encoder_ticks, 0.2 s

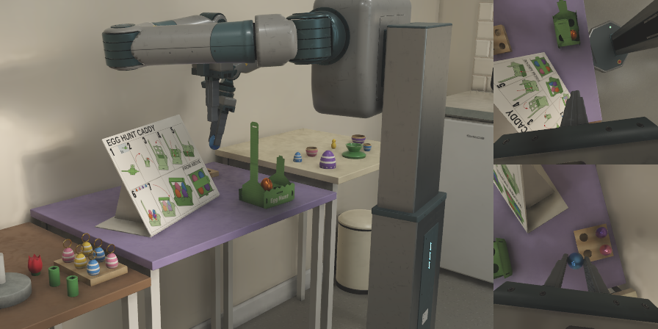R joints 87 40 -110 86 -89 55 -13, 694 -247 143, 13 18 -97, 84 -54 1, 40. L joints 86 32 -83 130 -90 96 -6, 446 104 311, 0 0 -100, -98 22 0, 0. Torso joints 843. Base. Camera -635 1585 661, 53 -81 -26, -84 -55 0
3034,2507,796,3021,1039,2672,1904,40,3025,2416,1109,3523,1027,3142,1985,0,843,0,0,2048

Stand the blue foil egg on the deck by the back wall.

3065,2554,778,3190,969,2680,2043,37,3025,2416,1108,3523,1027,3142,1985,0,843,0,0,2048
